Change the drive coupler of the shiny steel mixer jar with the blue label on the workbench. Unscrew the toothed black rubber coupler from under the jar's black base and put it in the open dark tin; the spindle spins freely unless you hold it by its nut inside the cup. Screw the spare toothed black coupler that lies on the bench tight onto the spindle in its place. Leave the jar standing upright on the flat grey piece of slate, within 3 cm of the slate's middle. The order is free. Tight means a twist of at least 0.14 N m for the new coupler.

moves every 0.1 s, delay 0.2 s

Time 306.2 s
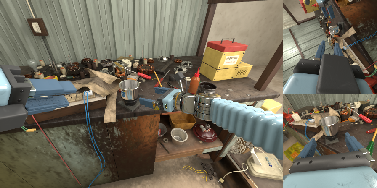C534 R505571356428527564566498575094e559533243 L455535307546543578442581489031e399552201

R503497498
hold
hold
hold
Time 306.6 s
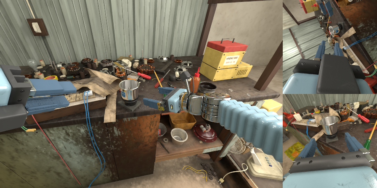C534 R507570355428527563566498575094e558533241 L455535307546543578442581489031e399552201

hold
R500499500
hold
R500500500
hold
R500499500
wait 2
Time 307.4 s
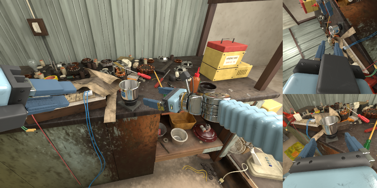C534 R507570355428527563566498576094e558533241 L455535307546543578442581489031e399552201

hold
hold
hold
hold
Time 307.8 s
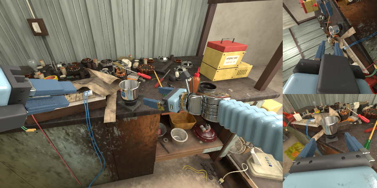C534 R507570355428527563566498575094e558533241 L455535307546543578442581489031e399552201

hold
hold
hold
hold
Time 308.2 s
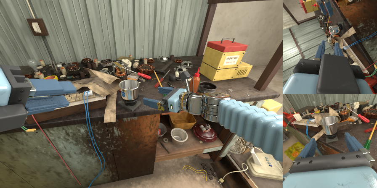C534 R507570355428527563566498575094e558533241 L455535307546543578442581489031e399552201

done
